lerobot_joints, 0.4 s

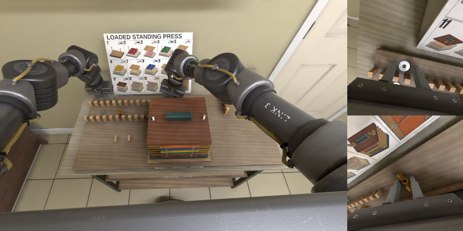R joints 76 -13 -133 27 -43 30 -10, 653 -11 43, 7 20 -98, -33 -92 -21, 27. L joints 75 14 -112 30 -55 10 112, 690 308 40, 15 0 -99, -3 -100 0, 44. Torso joints 859. Base. Camera 121 -4 722, 54 -3 -84, -6 -100 0
{"right_j1.pos": 76.1, "right_j2.pos": -13.0, "right_j3.pos": -133.4, "right_j4.pos": 27.4, "right_j5.pos": -42.8, "right_j6.pos": 29.8, "right_j7.pos": -9.9, "right_grip.pos": 24, "left_j1.pos": 74.5, "left_j2.pos": 14.0, "left_j3.pos": -111.7, "left_j4.pos": 29.9, "left_j5.pos": -55.3, "left_j6.pos": 9.9, "left_j7.pos": 111.9, "left_grip.pos": 40, "t1.pos": 859.3, "forward.pos": 0.0, "left.pos": 0.0, "turn_left.pos": 0.0}

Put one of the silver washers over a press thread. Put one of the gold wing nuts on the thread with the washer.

{"right_j1.pos": 73.9, "right_j2.pos": -14.8, "right_j3.pos": -137.0, "right_j4.pos": 22.5, "right_j5.pos": -40.9, "right_j6.pos": 33.2, "right_j7.pos": -9.2, "right_grip.pos": 9, "left_j1.pos": 73.3, "left_j2.pos": 11.9, "left_j3.pos": -113.3, "left_j4.pos": 25.1, "left_j5.pos": -54.3, "left_j6.pos": 12.5, "left_j7.pos": 110.8, "left_grip.pos": 17, "t1.pos": 859.5, "forward.pos": 0.0, "left.pos": 0.0, "turn_left.pos": 0.0}
